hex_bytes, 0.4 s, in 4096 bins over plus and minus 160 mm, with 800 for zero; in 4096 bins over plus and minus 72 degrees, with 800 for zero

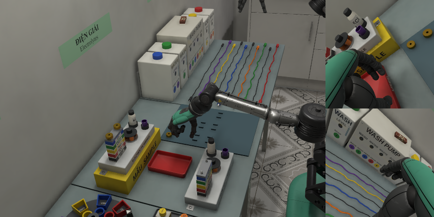R 389 590 1679, 0 100 0, -94 0 35, 96, tips 15 -12 123, 21 106 124, 4 106 125, -13 107 122, -28 104 102. L 13 818 1036, 1 100 -1, 93 -1 -37, 39, tips 15 -20 124, 24 -75 126, 6 -73 125, -10 -40 66, -22 -40 59. Base. Camera 929, -5 56 83, 100 8 0

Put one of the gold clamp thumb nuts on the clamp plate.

800800800800800800000800800800800800800800800800800800800800800800C684CD9F1804807801B278017837EE80084F7ED7FF83E7EC8008017F08067FF7F2800800800
